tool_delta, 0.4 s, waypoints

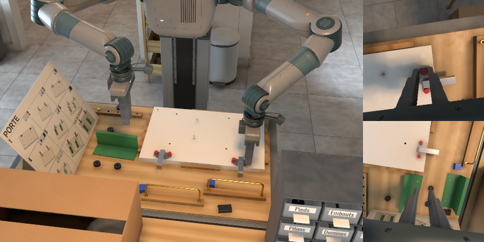R -189 923 1107, 0 100 0, -14 0 -99, 21. L 225 1084 1079, -1 100 0, -13 0 -99, 21. Base. Camera 1935, -1 65 76, 100 1 0

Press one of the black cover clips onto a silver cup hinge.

R500500501 L499501362500501500500 B500500500
